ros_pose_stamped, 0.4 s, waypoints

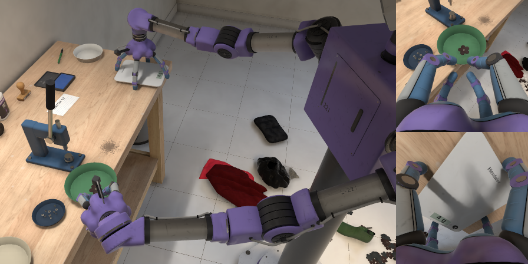R 585 -767 17, 1 -2 -100, -39 -92 2, 189, tips 0 -108 178, 118 0 174, 0 100 181, -118 0 174. L 794 -54 57, 21 -78 -59, -58 -58 57, 42, tips 0 30 179, 31 0 179, 0 -31 179, -31 0 179. Camera 681 626 1007, -19 -69 -70, -97 22 4
right_pose: {position: {x: 0.5847, y: -0.7671, z: 0.0174}, orientation: {x: 0.980, y: -0.198, z: 0.005, w: 0.010}}
right_gripper: {position: 0.1891}
right_thumb: {thumb_x: 0.0000, thumb_y: -0.1083, thumb_z: 0.1776}
right_index: {index_x: 0.1179, index_y: -0.0001, index_z: 0.1740}
right_middle: {middle_x: 0.0000, middle_y: 0.1004, middle_z: 0.1806}
right_ring: {ring_x: -0.1184, ring_y: -0.0004, ring_z: 0.1742}
left_pose: {position: {x: 0.7943, y: -0.0540, z: 0.0569}, orientation: {x: 0.861, y: -0.233, z: 0.226, w: 0.393}}
left_gripper: {position: 0.0415}
left_thumb: {thumb_x: 0.0000, thumb_y: 0.0304, thumb_z: 0.1787}
left_index: {index_x: 0.0307, index_y: 0.0000, index_z: 0.1791}
left_middle: {middle_x: 0.0000, middle_y: -0.0307, middle_z: 0.1790}
left_ring: {ring_x: -0.0307, ring_y: 0.0000, ring_z: 0.1790}

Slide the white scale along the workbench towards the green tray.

right_pose: {position: {x: 0.5848, y: -0.7672, z: 0.0167}, orientation: {x: 0.980, y: -0.198, z: 0.006, w: 0.012}}
right_gripper: {position: 0.1954}
right_thumb: {thumb_x: 0.0000, thumb_y: -0.1153, thumb_z: 0.1752}
right_index: {index_x: 0.1138, index_y: 0.0000, index_z: 0.1770}
right_middle: {middle_x: 0.0000, middle_y: 0.1160, middle_z: 0.1752}
right_ring: {ring_x: -0.1131, ring_y: -0.0003, ring_z: 0.1767}
left_pose: {position: {x: 0.7943, y: -0.0540, z: 0.0568}, orientation: {x: 0.861, y: -0.233, z: 0.226, w: 0.393}}
left_gripper: {position: 0.0418}
left_index: {index_x: 0.0311, index_y: 0.0000, index_z: 0.1792}
left_middle: {middle_x: 0.0000, middle_y: -0.0310, middle_z: 0.1791}
left_ring: {ring_x: -0.0310, ring_y: 0.0000, ring_z: 0.1791}
